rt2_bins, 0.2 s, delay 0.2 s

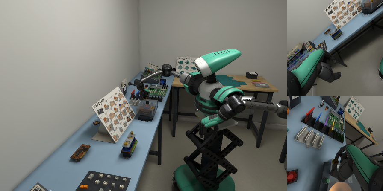R 442 -418 107, 1 0 -100, -70 -72 0, 7, tips 17 31 106, 18 62 108, 7 44 63, -10 42 56, -22 42 51. L 330 403 224, -1 0 -100, -87 50 1, 21, tips 15 -22 125, 15 -72 126, 7 -43 74, -10 -40 66, -21 -39 60. Base. Camera 834 1079 762, -24 -90 -37, -96 26 -2

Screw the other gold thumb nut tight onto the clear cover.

0 128 129 128 128 128 146 235 127 125 129 127 133 130 128 128 128 128 127 128 128 128 128 128 128 128 128 128 128 200 128 128 128 128 128 128 128 128 128 128 128 128 128 128 128 128 128 128
